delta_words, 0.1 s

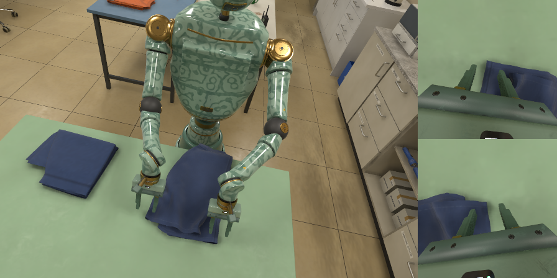R -107 903 449, -7 91 -40, -99 -2 13, 50. L 165 902 372, -5 91 -41, -99 2 16, 48. Base. Camera 1756, 10 74 67, 99 -14 0

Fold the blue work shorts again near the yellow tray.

R down 10 tipaway 0 L down 10 tipaway 0 B500500500
